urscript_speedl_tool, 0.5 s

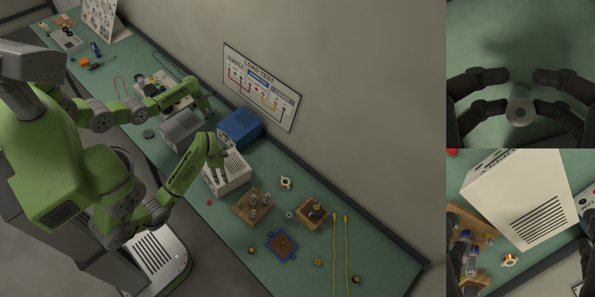R -6 1050 616, 21 95 21, -7 -20 98, 126, tips 19 -74 147, 18 74 147, -18 74 147, -18 -74 147. L -72 1199 1041, 31 94 13, 39 0 -92, 20, tips 18 18 130, 18 -18 131, -18 -19 131, -18 20 131. Base. Camera 1245, 0 83 56, 100 0 0

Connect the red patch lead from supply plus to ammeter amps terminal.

speedl(in_tool([0.000, 0.000, 0.000, 0.00, 0.00, 0.00]), a=5) # right
rq_move(0) # right
set_thumb([0.000, 0.000, 0.000]) # right
set_index([0.000, 0.000, 0.000]) # right
set_middle([0.000, 0.000, 0.000]) # right
set_ring([0.000, 0.000, 0.000]) # right
speedl(in_tool([-0.003, 0.000, 0.006, 0.00, 0.00, 0.00]), a=5) # left
rq_move(198) # left
set_thumb([0.000, 0.012, 0.000]) # left
set_index([0.000, -0.012, 0.001]) # left
set_middle([0.000, -0.008, 0.002]) # left
set_ring([0.000, 0.009, 0.000]) # left
set_base([0.000, 0.000, 0.000])
